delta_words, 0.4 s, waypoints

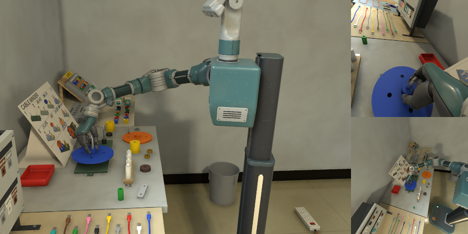R -331 570 1221, 25 95 -16, -50 -1 -86, 14, tips 15 25 125, 15 63 125, 6 45 63, -10 43 56, -22 41 51. Base. Camera 1456, 1 32 95, 100 -3 0

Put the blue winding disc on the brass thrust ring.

R down 16 tipaway 0 close 13t500520494i503481493m500500500r500500500l500500500 B500500500
